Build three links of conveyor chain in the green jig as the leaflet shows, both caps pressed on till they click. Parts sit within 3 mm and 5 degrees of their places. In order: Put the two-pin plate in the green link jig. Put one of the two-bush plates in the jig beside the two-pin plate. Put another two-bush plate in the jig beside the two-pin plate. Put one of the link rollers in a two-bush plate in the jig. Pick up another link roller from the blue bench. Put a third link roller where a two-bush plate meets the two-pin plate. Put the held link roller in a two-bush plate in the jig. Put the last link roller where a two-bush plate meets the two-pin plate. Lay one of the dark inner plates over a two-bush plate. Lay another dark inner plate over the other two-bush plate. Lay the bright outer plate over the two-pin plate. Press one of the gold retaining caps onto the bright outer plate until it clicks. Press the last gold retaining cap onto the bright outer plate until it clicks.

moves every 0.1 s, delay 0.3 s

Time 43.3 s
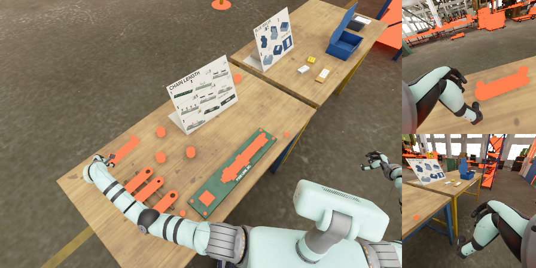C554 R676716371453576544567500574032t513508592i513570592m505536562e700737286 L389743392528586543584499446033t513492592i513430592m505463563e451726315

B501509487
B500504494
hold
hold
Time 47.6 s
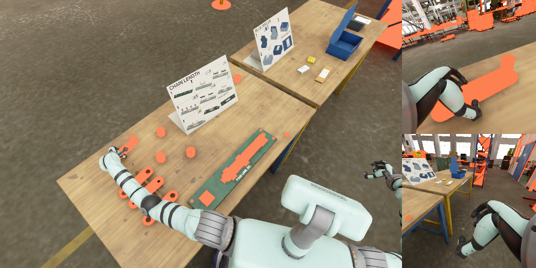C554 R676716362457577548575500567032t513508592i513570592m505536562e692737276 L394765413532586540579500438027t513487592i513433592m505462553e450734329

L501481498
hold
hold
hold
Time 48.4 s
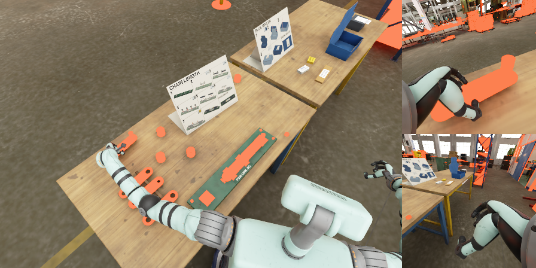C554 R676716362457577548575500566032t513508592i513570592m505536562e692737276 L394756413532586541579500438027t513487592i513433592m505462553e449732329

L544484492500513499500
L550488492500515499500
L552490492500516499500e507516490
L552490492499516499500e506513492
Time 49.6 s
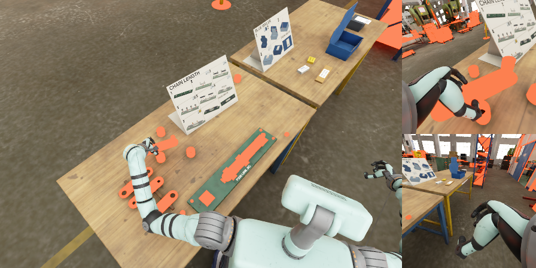C554 R676716362457577548575500566032t513508592i513570592m505536562e692737276 L448742405547586517536499407027t513487592i513433592m505462553e452744317

L552490493500515499500e501499508
L553490492500516499500e501498510
L553490492499516499500e502496514
L552490493499516498500e504496517
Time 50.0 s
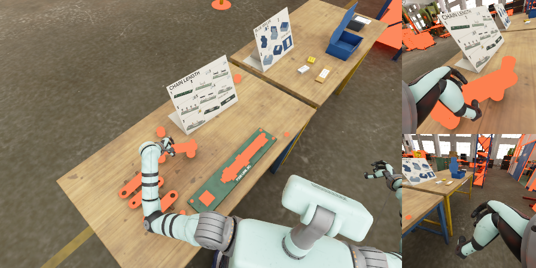C554 R676716362457577548575500566032t513508592i513570592m505536562e691737276 L471739402550586506514498401027t513487592i513433592m505462553e453745317

L553490493500516498500e506496520
L553490493500515499500e507496522
L552490493500515499500e510495525
L552489493500515499500e513496528
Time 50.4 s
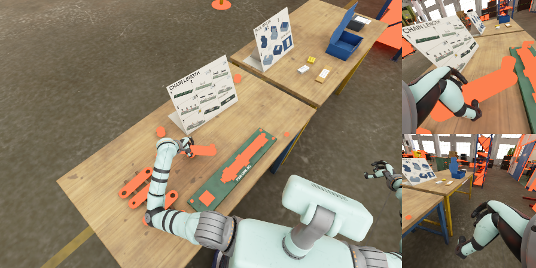C554 R676716362457577548575500566032t513508592i513570592m505536562e692737276 L497736399550586491487497401027t513487592i513433592m505462553e455743325

L551489493500515498500
L547490494500514498500
L536492495500510499500
L524493496500507499500e513500516
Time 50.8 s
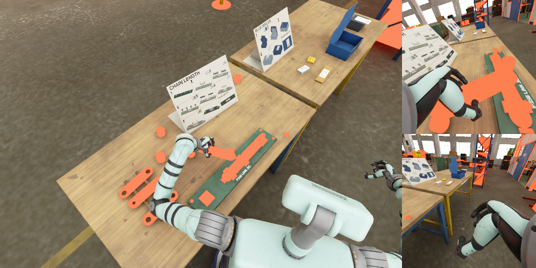C554 R676716362457577548575500566032t513508592i513570592m505536562e692737276 L518734396547586481468497405027t513487592i513433592m505462553e458741333

L511495497
L503496499500501499500
hold
hold
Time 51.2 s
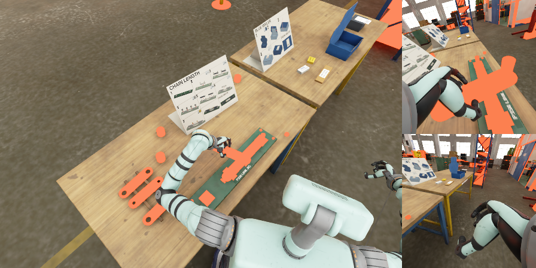C554 R677716362457576548575500566032t513508592i513570592m505536562e692737276 L534732393544586473453497412027t513487592i513433592m505462553e464740342

hold
B501498504
B503493511
B505488519
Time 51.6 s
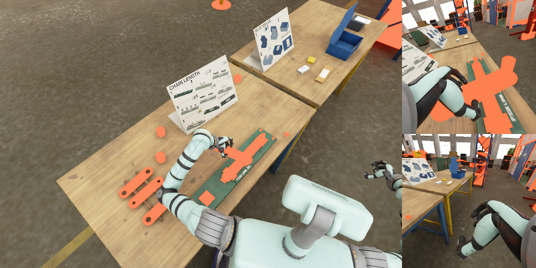C554 R676716362457576548575500566032t513508592i513570592m505536562e692737276 L535731393544586473452497412027t513487592i513433592m505462553e464740343

B507483526
B510479533
B512475541
B514471548
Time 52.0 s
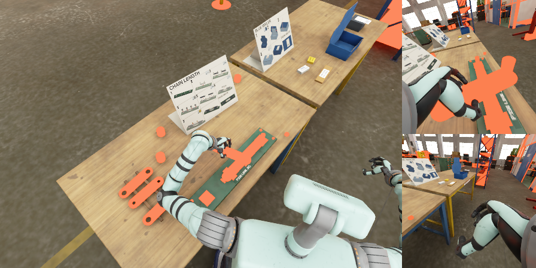C554 R676716368455577546572500570032t513508592i513570592m505536562e694737280 L533731393545585475456497410027t513487592i513433592m505462553e465740340

B516467553
B518463559
Lt503482493 B519460565
B521457569
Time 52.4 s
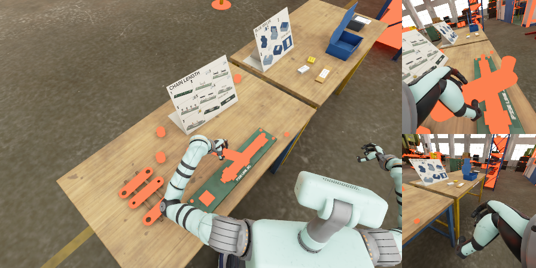C554 R675716385450576540562500579032t513508592i513570592m505536562e704737299 L530731391548585481468497405027t513487592i513433592m505462553e469740331

B523455573
B524454576
B524452578
B524451580
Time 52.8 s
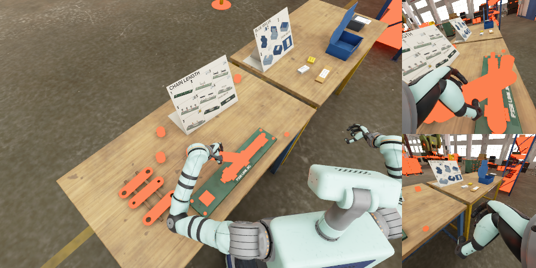C554 R669716410442576529545500589032t513508592i513570592m505536562e714737331 L525731386551586491488497401027t514487592i513433592m505462553e477740316

B525450581
B526450581
B526451581
B525451580
